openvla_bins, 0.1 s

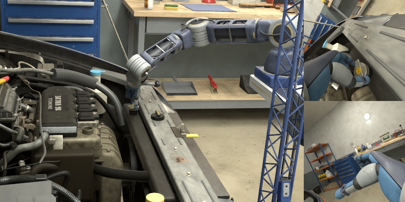R 623 -311 2310, -99 0 12, 10 -58 81, 81, tips 13 -10 103, 18 89 104, 3 90 105, -11 90 102. L -76 15 2054, -11 94 31, 15 33 -93, 27, tips 20 -12 105, 11 -68 105, 5 -37 59, -9 -34 53. Camera 1439, 5 -94 -32

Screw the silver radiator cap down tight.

128 128 128 128 128 128 255 128 128 128 128 128 128 128 128 128 128 128 128 127 127 128 131 109 116 83 128 128 128 128 128 128 128 128 128 128 128 128
